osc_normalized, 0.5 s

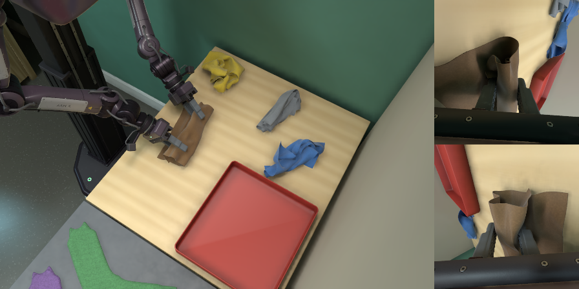R 395 -48 831, 80 17 -58, -59 1 -81, 30. L 373 91 828, 80 -18 -57, 58 0 81, 28. Base. Camera 799 -510 1957, -24 42 -88, 85 53 2

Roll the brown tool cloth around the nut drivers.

[-0.049, 0.001, 0.004, -0.003, 0.001, 0.004, 0.50, 0.000, 0.005, -0.005, 0.000, 0.000, 0.000, 0.51, 0.000, 0.000, 0.000]
